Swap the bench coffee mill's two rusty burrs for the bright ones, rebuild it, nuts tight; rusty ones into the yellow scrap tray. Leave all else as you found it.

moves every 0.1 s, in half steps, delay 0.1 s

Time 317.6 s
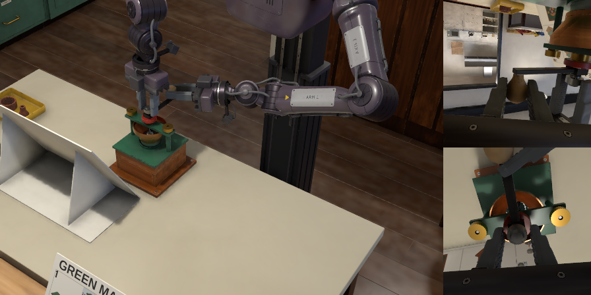C539 R461754596500600500578500438032e434662661 L473752616403512522478500402024e594713557

R502498502500390500500
R502498502500390500500
R502498502500390500500e511476492
R502498502500388500500
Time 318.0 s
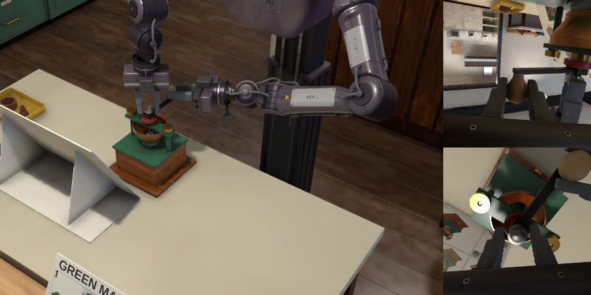C539 R461754596500600500599500516032e435658660 L473752616403512522478500402024e594713557

R502498502500388500500
R502500502500390500500e513474492
R502500502498390500500
R500498502498388500500
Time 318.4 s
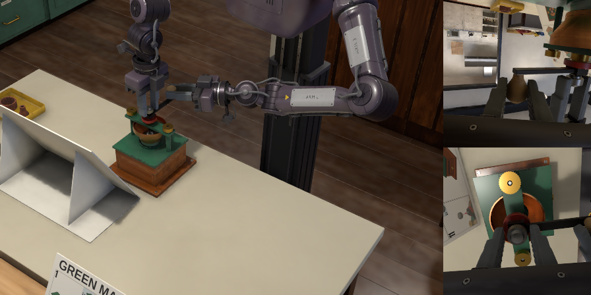C539 R462754596500600500554500584032e438652659 L473752616403512522478500402024e594713557

R500498502500388500500e518472491
R502498502500390500500
R502498502500390500500e509490493
R502498502500388500500e503500496
